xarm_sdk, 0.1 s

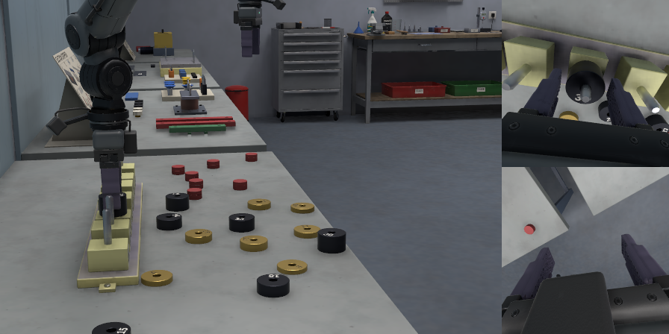R 348 -535 272, 0 0 -100, 0 -100 0, 94. L 413 358 83, 0 0 -100, 34 -94 0, 62. Base. Camera -71 1508 415, 20 -95 -22, -98 -20 -1
right.set_servo_cartesian([348.4, -535.1, 271.6, -180.0, 0.0, 0.0])
right.set_gripper_position(850)
left.set_servo_cartesian([413.2, 357.9, 82.6, -180.0, 0.0, 19.6])
left.set_gripper_position(563)
base.move(0.0, 0.0, 0.0)

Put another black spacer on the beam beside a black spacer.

right.set_servo_cartesian([348.2, -535.4, 271.6, -180.0, 0.0, 0.0])
left.set_servo_cartesian([409.5, 356.1, 94.6, -180.0, 0.1, 19.6])
base.move(0.1, 0.1, 0.0)
